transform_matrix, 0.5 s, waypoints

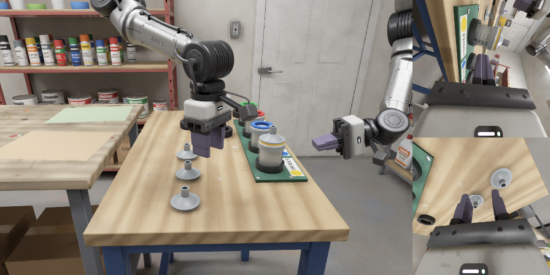R 348 -234 981, 0 0 -100, 80 -60 0, 40. L 237 54 932, 0 -97 -25, 0 -25 97, 0. Base. Camera 870 -251 1210, -93 2 -37, 2 100 0
right matrix: 0.603 0.798 -0.001 0.348 0.798 -0.603 0.001 -0.234 0.000 -0.001 -1.000 0.981; gripper: 0.040
left matrix: 1.000 0.004 0.003 0.237 0.004 -0.253 -0.967 0.054 -0.003 0.967 -0.253 0.932; gripper: 0.000
base: 0.000 0.000 0.000

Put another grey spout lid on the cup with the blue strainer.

right matrix: 0.603 0.798 -0.002 0.381 0.798 -0.603 0.001 -0.284 0.000 -0.002 -1.000 0.945
left matrix: 1.000 0.005 0.003 0.237 0.004 -0.253 -0.968 0.054 -0.004 0.967 -0.253 0.932
